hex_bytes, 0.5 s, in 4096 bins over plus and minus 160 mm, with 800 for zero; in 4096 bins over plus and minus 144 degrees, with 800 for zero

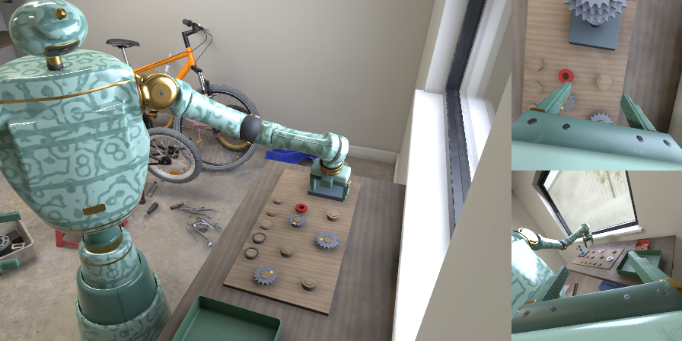R -482 568 603, 93 7 36, 34 19 -92, 110. L 233 786 1054, 9 95 30, 91 4 -41, 92. Base. Camera 919, 0 56 83, 100 0 0

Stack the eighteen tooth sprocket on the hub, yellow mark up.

80080080080080080000036B9658788427436502AF800800800
